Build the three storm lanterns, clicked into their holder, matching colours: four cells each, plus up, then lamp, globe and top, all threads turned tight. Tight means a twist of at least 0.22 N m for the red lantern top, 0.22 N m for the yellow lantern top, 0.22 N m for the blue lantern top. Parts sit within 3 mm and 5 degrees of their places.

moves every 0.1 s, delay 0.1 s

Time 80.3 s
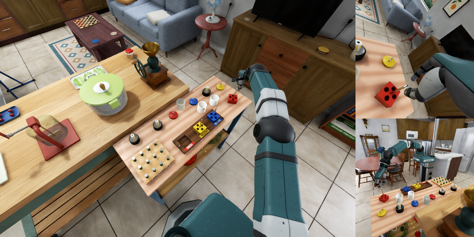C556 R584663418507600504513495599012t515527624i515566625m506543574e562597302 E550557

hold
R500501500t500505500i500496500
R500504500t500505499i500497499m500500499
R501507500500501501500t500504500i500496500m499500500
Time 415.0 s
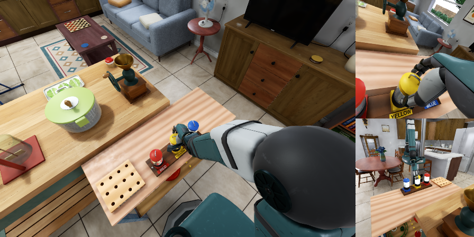C556 R490666330477597500488497599061t515509624i524584625m506585625e527540261 E550557

R495499497512456470500
R495500495517456472500
R497502494523458474500
R497503494527462477500t500505500i500495500m500495501
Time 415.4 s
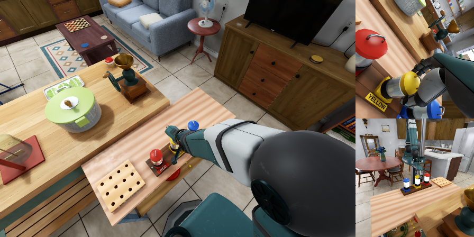C556 R490665329517596521429498570061t515509624i524584625m506585625e525540259 E550557

R499503494524472483500
R499502496517483490500t500501500i501500500m500499500
R500500500503497498500t501512499i500495500m500495499
R501499502489510506500t502526495i499487498m500488497
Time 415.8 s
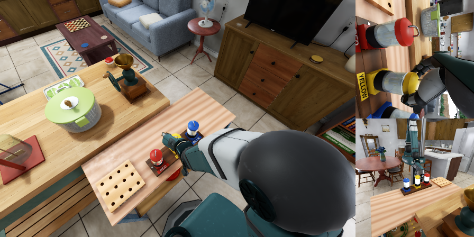C556 R489666329523580555408499540054t515513624i524582626m506582625e522541260 E550557

R501497505479524514500t503533492i498483497m500484496
R501497506474534521500t502525495i499487498m499488497
R502497506475541525500t502516498i499492499m499493499
R504498505480543527500t502511499i499494500m499496500
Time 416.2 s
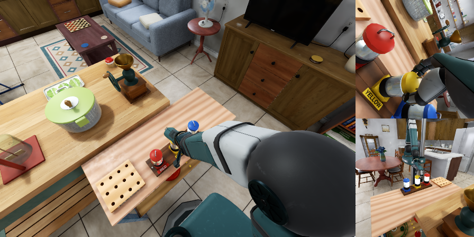C556 R490666330512598513438498579048t514516624i524579625m506579624e525540260 E550557

R505499502486544529500t502508499i499496500m500497500
R506500501490543532500t501506499i500498499m500499500
R506501499496542535500t501504499i500498499m500499500
R506503497500538536500t501503500i500499500m500499500
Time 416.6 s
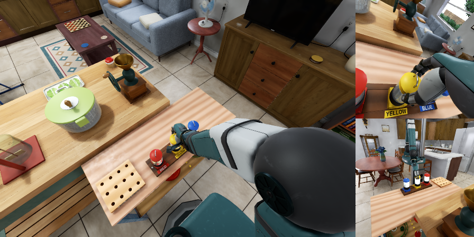C556 R490666330474597500492497600050t514515624i524580625m506580625e526540260 E550557

R505503497503528530500t501501500m500499500
R504502498504516520500t500499500i500501500m500501500
R501500500501503503500t500497500i500503500m500503500
R499499501497491488500t500495500i500505500m500505500
